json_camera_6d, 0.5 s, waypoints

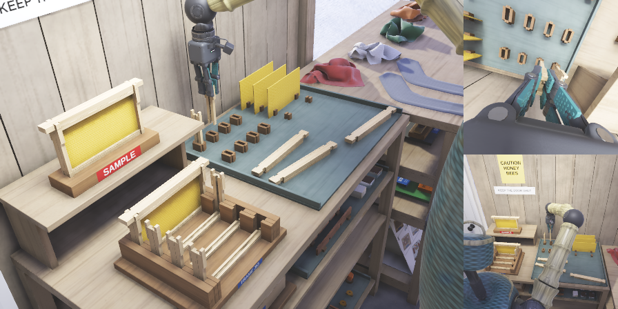R -68 -192 1334, 6 84 54, -60 46 -66, 10. Base. Camera 1614, -5 -84 -55
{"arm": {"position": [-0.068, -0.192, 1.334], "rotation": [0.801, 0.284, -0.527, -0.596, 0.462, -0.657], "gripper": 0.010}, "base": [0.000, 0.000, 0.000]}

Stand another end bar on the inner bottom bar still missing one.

{"arm": {"position": [-0.020, -0.180, 1.228], "rotation": [0.802, 0.284, -0.526, -0.595, 0.462, -0.657], "gripper": 0.000}, "base": [0.000, 0.000, 0.000]}
